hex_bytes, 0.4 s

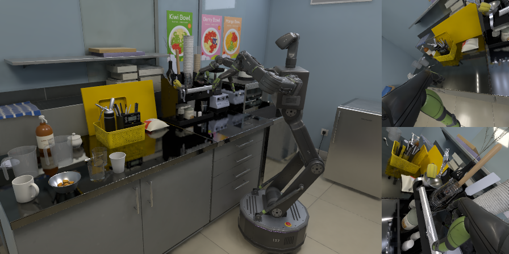R 95 370 2192, -18 98 9, -98 -18 -1, 58, tips 15 -2 124, 15 96 125, 6 44 66, -9 41 59, -21 41 54. L 205 318 1562, 0 100 0, 99 0 -17, 96, tips 15 12 123, 21 -106 124, 4 -106 125, -13 -107 122, -28 -104 102. Base. Camera 707, 1 33 94, 100 -2 0

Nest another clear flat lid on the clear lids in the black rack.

6229CC8429287E68268E0800800800800800800800800800800800800800800800800800800800800800000800800800800800800800800800800800800800800800800800800
